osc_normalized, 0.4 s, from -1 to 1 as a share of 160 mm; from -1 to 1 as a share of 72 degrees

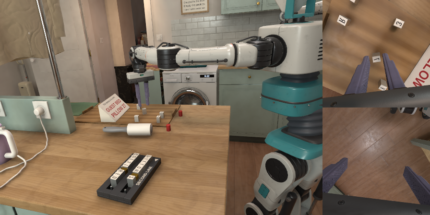R 374 -343 174, 0 0 -100, 0 100 0, 128. L 514 508 69, 0 0 -100, 11 99 0, 30. Base. Camera -518 904 433, 85 -41 -34, -46 -89 -8

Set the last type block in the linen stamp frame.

[0.000, 0.000, 0.000, 0.000, 0.000, 0.000, -1.00, -0.001, 0.002, -0.166, 0.000, 0.000, 0.000, 0.53, 0.000, 0.000, 0.000]
